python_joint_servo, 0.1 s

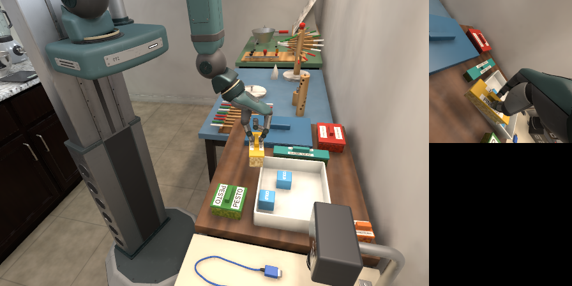R joints -13 49 129 -36 -17, 494 108 137, 8 -16 -98, 89 45 0, 1, tips 16 36 124, 16 59 125, 6 45 64. Torso joints 881. Base. Camera 746 -420 538, -49 65 -58, 83 56 -7
arm.servo_j([-0.233, 0.860, 2.246, -0.632, -0.292])
arm.gripper.move(0.001)
arm.move_thumb(0.016, 0.036, 0.124)
arm.move_index(0.016, 0.059, 0.125)
arm.move_middle(0.006, 0.045, 0.064)
torso.move(0.881)
base.move(0.000, 0.000, 0.000)

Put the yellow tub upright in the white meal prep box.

arm.servo_j([-0.184, 0.892, 2.120, -0.532, -0.238])
arm.gripper.move(0.000)
arm.move_thumb(0.016, 0.042, 0.122)
arm.move_index(0.017, 0.053, 0.123)
